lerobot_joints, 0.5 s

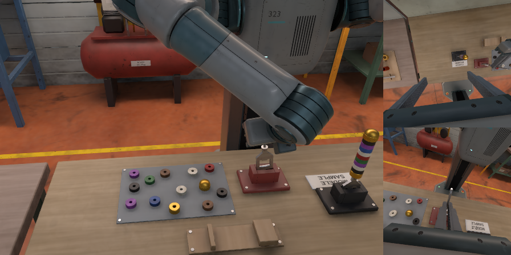R joints 114 28 -128 88 -30 94 40, 491 -178 896, -70 11 -70, 3 99 13, 5. L joints 122 28 -89 97 -59 102 -108, 533 112 1103, 0 0 -100, 0 -100 0, 128. Torso joints 550. Camera 1049 -417 1333, -81 10 -57, 13 99 0
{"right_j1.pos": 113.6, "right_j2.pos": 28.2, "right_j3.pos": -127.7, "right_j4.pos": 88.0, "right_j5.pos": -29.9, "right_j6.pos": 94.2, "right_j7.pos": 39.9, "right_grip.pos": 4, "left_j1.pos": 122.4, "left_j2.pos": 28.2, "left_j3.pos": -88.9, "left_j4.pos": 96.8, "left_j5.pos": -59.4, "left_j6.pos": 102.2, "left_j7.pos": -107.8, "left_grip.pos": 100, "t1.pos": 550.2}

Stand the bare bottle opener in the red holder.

{"right_j1.pos": 113.1, "right_j2.pos": 25.1, "right_j3.pos": -127.8, "right_j4.pos": 87.5, "right_j5.pos": -31.4, "right_j6.pos": 95.0, "right_j7.pos": 44.8, "right_grip.pos": 0, "left_j1.pos": 122.4, "left_j2.pos": 28.2, "left_j3.pos": -88.9, "left_j4.pos": 96.7, "left_j5.pos": -59.4, "left_j6.pos": 102.2, "left_j7.pos": -107.8, "left_grip.pos": 100, "t1.pos": 550.1}
